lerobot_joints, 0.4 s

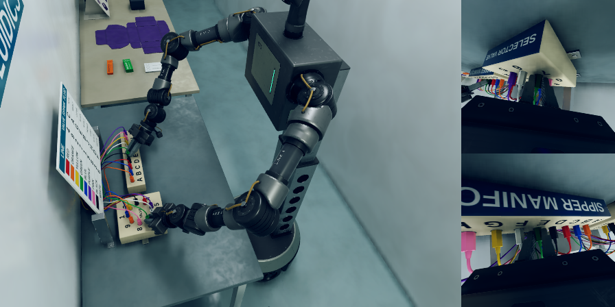R joints 65 29 -116 79 4 -24 91, 650 -147 69, 66 39 -65, -50 86 1, 14. L joints 61 41 -109 81 1 -5 74, 614 214 69, 54 -53 -65, 70 71 0, 14. Torso joints 921. Base. Camera 596 909 1155, -26 -63 -73, -95 30 8
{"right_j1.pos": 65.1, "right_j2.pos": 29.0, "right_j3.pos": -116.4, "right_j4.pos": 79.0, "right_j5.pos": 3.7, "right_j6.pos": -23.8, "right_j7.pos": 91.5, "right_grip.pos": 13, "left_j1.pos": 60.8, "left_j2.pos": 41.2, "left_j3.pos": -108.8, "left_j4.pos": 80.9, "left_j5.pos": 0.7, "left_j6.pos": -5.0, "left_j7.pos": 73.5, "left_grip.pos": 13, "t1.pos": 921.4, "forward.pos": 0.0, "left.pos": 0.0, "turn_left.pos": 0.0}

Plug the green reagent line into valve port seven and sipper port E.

{"right_j1.pos": 64.8, "right_j2.pos": 28.8, "right_j3.pos": -116.3, "right_j4.pos": 78.2, "right_j5.pos": 3.7, "right_j6.pos": -23.3, "right_j7.pos": 91.5, "right_grip.pos": 27, "left_j1.pos": 60.3, "left_j2.pos": 41.1, "left_j3.pos": -108.7, "left_j4.pos": 80.3, "left_j5.pos": 1.3, "left_j6.pos": -4.3, "left_j7.pos": 73.3, "left_grip.pos": 27, "t1.pos": 921.8, "forward.pos": 0.0, "left.pos": 0.0, "turn_left.pos": 0.0}
